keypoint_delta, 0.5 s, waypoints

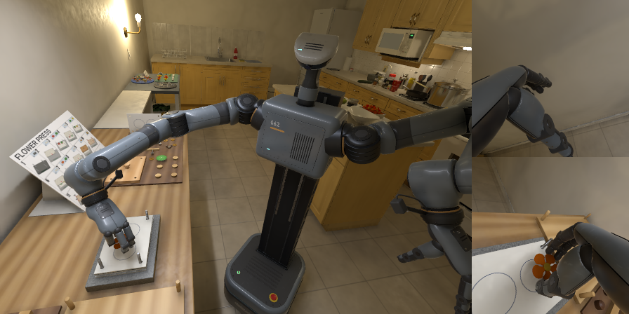R -298 582 429, 0 100 -1, 76 -1 -65, 48, tips 17 15 124, 27 80 125, 6 80 124, -13 41 60. L 444 432 251, 0 100 1, -42 -1 91, 96, tips 17 13 122, 29 -106 123, 6 -107 125, -18 -107 121. Camera 1548, 4 53 85, 100 -8 0

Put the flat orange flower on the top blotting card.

R499519500512500490489500508t501505500i500497500m500498500r500500500 L500500500
